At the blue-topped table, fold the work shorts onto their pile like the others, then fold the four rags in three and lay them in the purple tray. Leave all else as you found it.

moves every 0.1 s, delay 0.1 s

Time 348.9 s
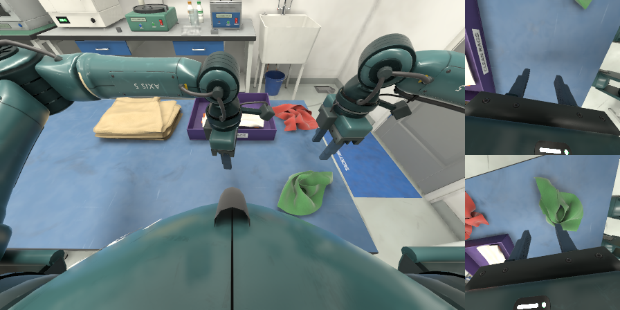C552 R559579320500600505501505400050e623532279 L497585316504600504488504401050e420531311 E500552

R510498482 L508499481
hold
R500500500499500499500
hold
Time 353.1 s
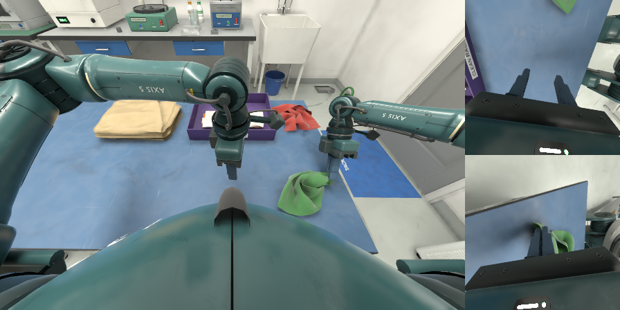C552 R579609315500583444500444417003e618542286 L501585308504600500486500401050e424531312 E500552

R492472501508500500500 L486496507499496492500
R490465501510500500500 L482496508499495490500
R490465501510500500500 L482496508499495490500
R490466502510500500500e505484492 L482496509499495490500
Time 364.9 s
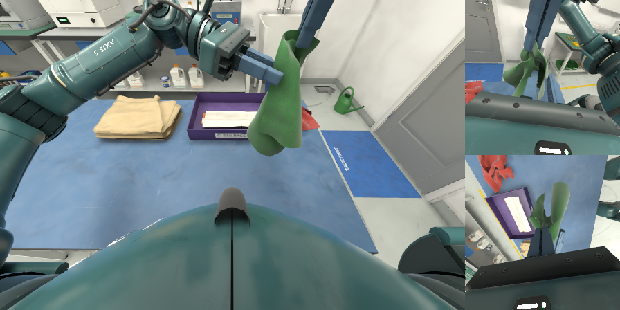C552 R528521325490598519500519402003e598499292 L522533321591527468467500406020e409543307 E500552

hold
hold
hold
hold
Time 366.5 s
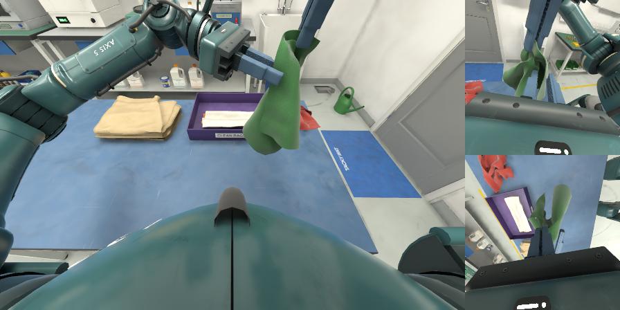C552 R528521325490598519500519402003e598499292 L522533321591527468467500406020e409543307 E500552

hold
hold
hold
hold
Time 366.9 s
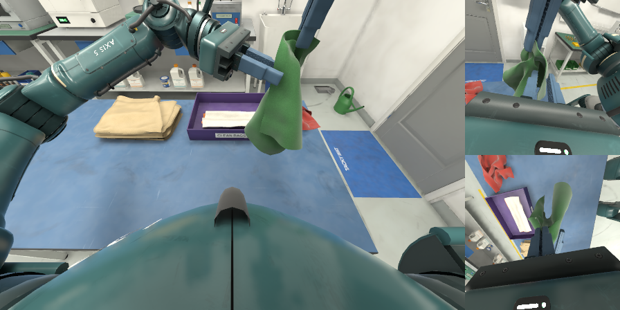C552 R528521325490598519500519402003e598499292 L522533321591527468467500406020e409543307 E500552

hold
hold
hold
hold
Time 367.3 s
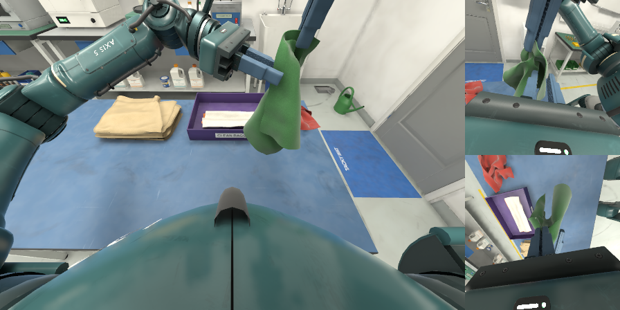C552 R528521325490598519500519402003e598499292 L522533321591527468467500406020e409543307 E500552

hold
hold
hold
hold
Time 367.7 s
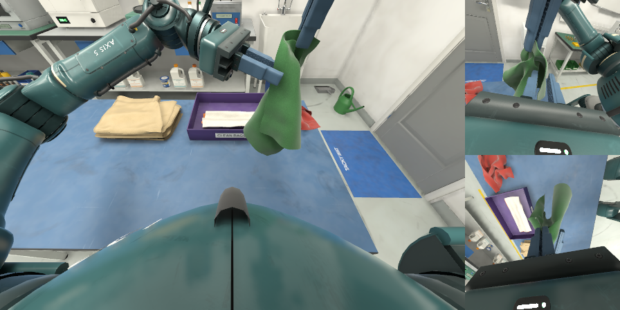C552 R528521325490598519500519402003e598499292 L522533321591527468467500406020e409543307 E500552

hold
hold
hold
hold
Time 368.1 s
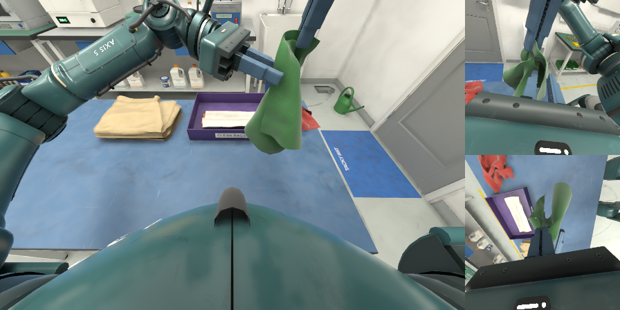C552 R528521325490598519500519402003e598499292 L522533321591527468467500406020e409543307 E500552

L500502500
L499510501
L498519501500500500497
L498524501
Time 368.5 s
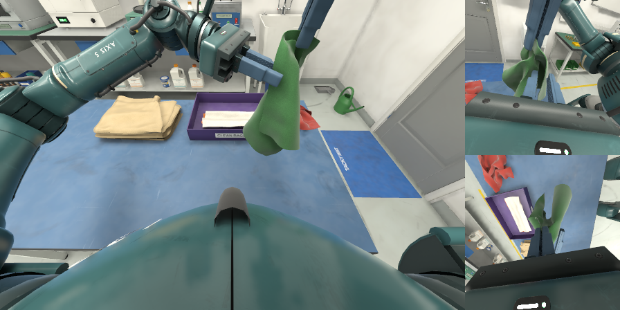C552 R528521325490598519500519402003e598499292 L521535321591527468467500406020e409544307 E500552

L498525501500500500496
L498524502
L498524502
L498523501
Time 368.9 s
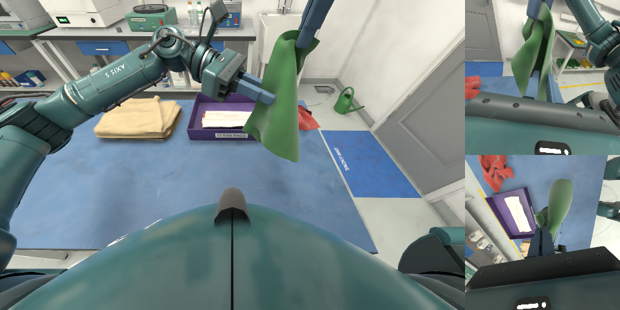C552 R528521325490598519500519402003e598499292 L521545322591527468467500406015e407550305 E500552

L498522500
L498521501
L498522501
L498522501
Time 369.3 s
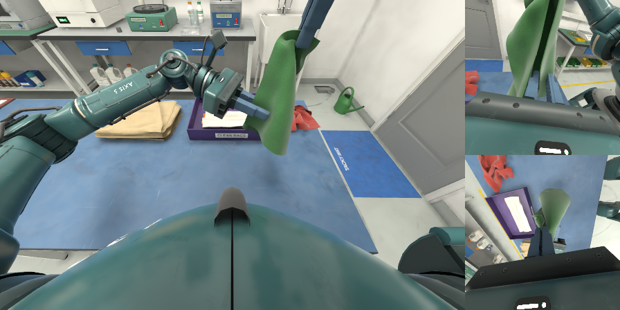C552 R528521325490598519500519402003e598499292 L520554322591527468467500406015e407556303 E500552

L499520501
L499512501
L500504500
hold
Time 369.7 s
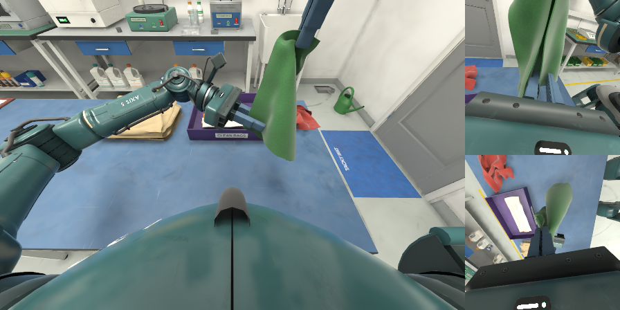C552 R528521325490598519500519402003e598499292 L519562322591527468466500406015e406560302 E500552

hold
hold
hold
hold
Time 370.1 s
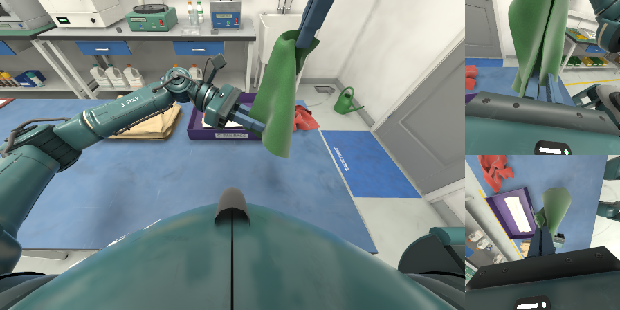C552 R528521325490598519500519402003e598499292 L519562322591527468467500406015e406560302 E500552

hold
hold
hold
hold
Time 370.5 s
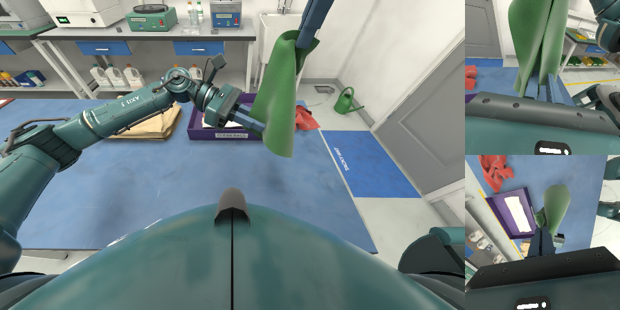C552 R528521325490598519500519402003e598499292 L519562322591527468467500406015e406560302 E500552

hold
hold
L495497502e496496499
L490495505e493494498
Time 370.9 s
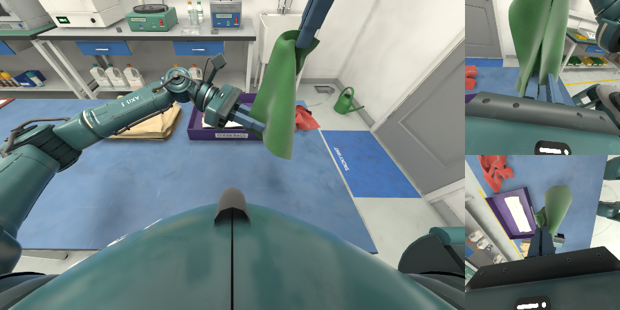C552 R528521325490598519500519402003e598499292 L519562322591527468467500406015e406560302 E500552

L487494506
L488494505
L493496504
hold
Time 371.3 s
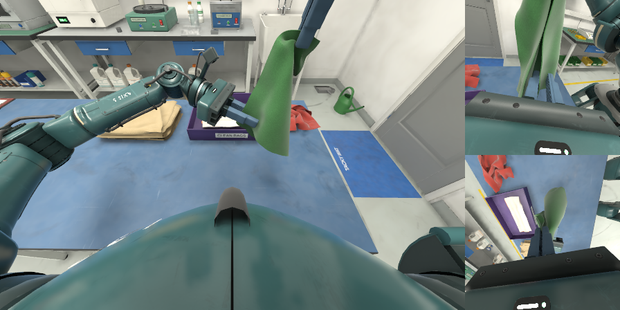C552 R528521325490598519500519402003e598499292 L515560324591527468467500406015e403558301 E500552

L500500500
hold
hold
hold
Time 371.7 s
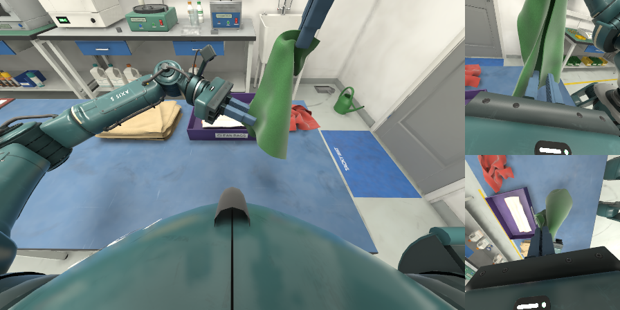C552 R528521325490598519500519402003e598499292 L514560325591527468467500406015e403558301 E500552

hold
hold
L500500500500500500484
hold
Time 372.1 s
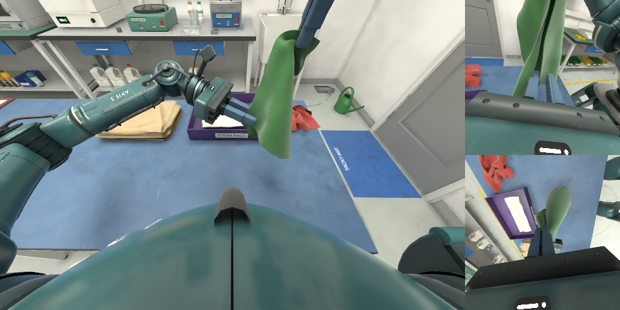C552 R528521325490598519500519402003e598499292 L514560325591527468467500406015e403558301 E500552

hold
hold
hold
hold
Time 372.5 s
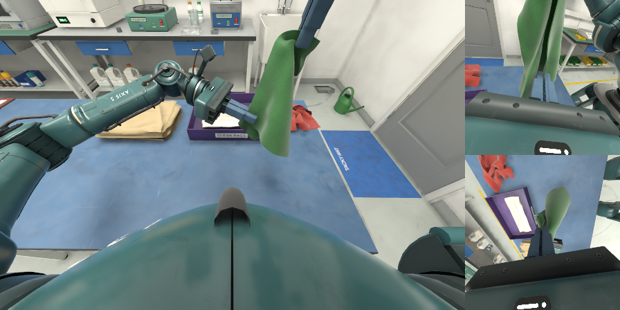C552 R528521325490598519500519402003e598499292 L514560325591527468467500406002e403558301 E500552

hold
hold
hold
hold
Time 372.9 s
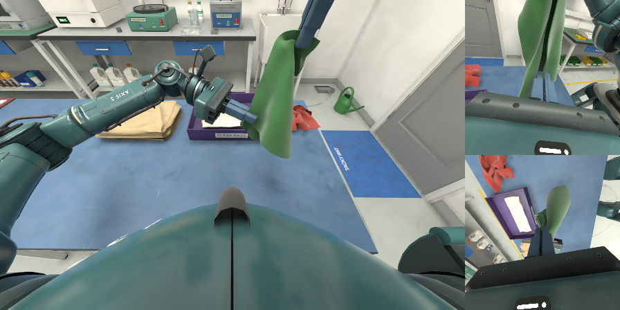C552 R528521325490598519500519402003e598499292 L514560325591527468467500406002e403558301 E500552

hold
hold
hold
hold
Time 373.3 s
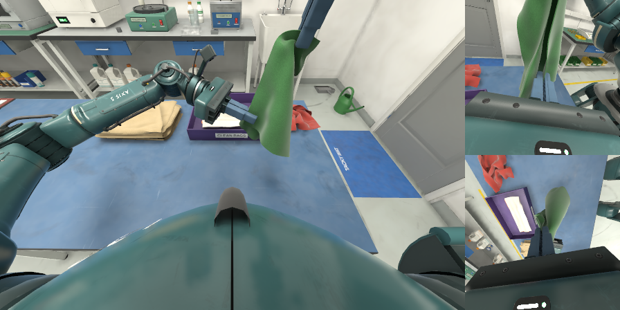C552 R528521325490598519500519402003e598499292 L514560325591527468467500406002e403558301 E500552

R500504498499499501500 L492500498501498506500
R500508495498499501500 L485499495503496512500
R500510493498500500500 L481498494504495514500
R500510494498500500500 L481498494504495514500
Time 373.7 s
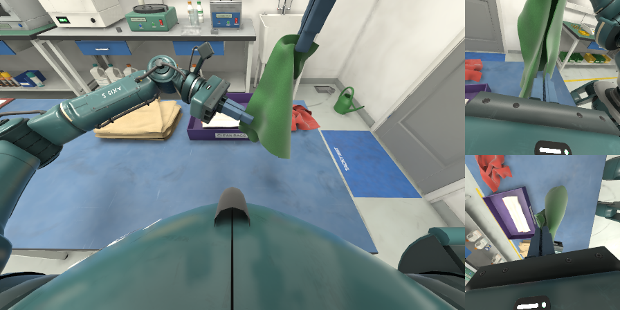C552 R528523325489598518501518402003e599500292 L511559324589535471470499405002e400553300 E500552

R500511494497500501500 L480498495503495515500
R500511494497500501500 L481499494503495515500
R500511494497500501500 L481499494504495515500
R500510494497500500500 L481498494504495515500
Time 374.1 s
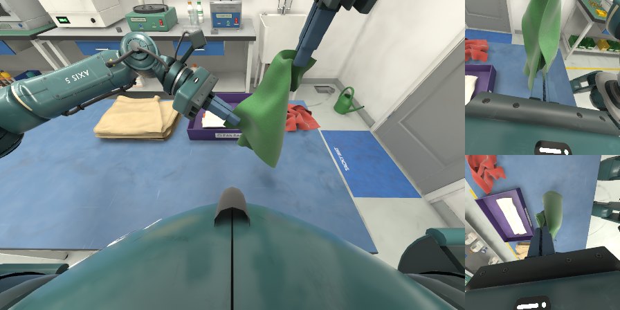C552 R528528322489598514501514401003e600502292 L502559322581555480477498403002e393543297 E500552

R500510494497500500500 L481498495504494514500
R500511494497500500500 L482498494503495514500
R499511493 L483497493502496515500
R498511492498500500500 L485495492502496515500
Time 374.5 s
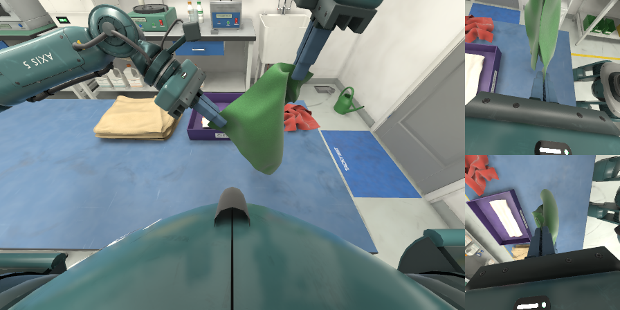C552 R528532319488599510501510401003e602504293 L494558319569571490485500401002e390534294 E500552

R497511491498500500500 L487494491501497515500
R496511491497500500500 L487493491501497515500e505476500
R496511491497500500500 L487493491501497515500
R497511491497500500500 L486493491501497515500
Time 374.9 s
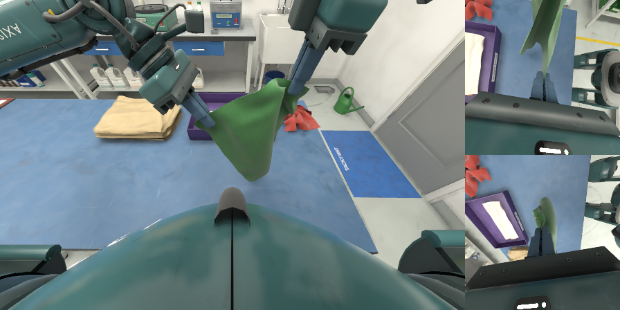C552 R527536316488599508500508400003e602506293 L489556316555583494490499401002e391524293 E500552

R497511491498500499500 L486494491501497515500
R497511491498500499500 L486493492501497515500
R496511491498500500500 L486493492501496515500
R496511491498500500500e500500500 L487493491501496514500
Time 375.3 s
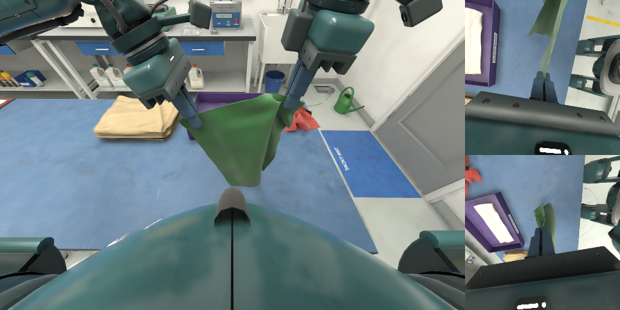C552 R526542312490599504500504400003e602507294 L482552312533594497495499400002e394516294 E500552

R497511491498500500500 L487494491501497514500
R497510492498500500500 L487494492501497514500
R498507495498500500500 L492496495500498509500
hold
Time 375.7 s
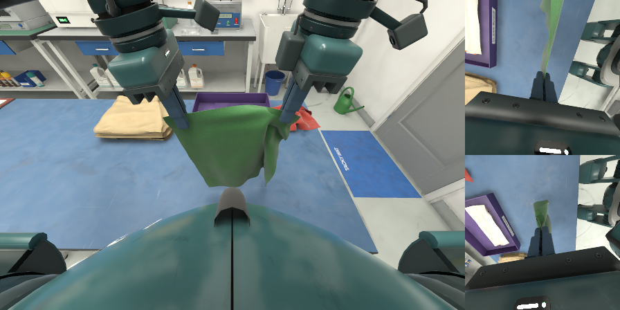C552 R524546308490599501500501400003e602508295 L477549308513599500500500400002e398509294 E500552

hold
hold
hold
hold
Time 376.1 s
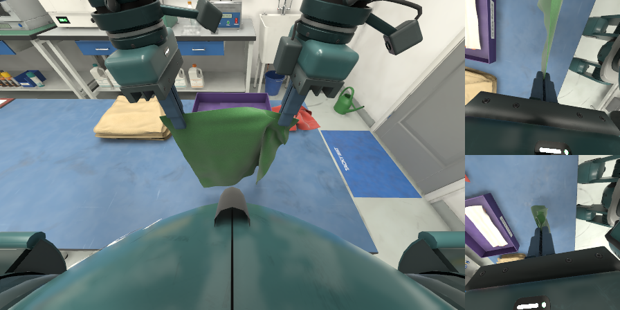C552 R524547308490599500500500400003e602508295 L476549308510599500501500400002e398508294 E500552

hold
hold
hold
hold
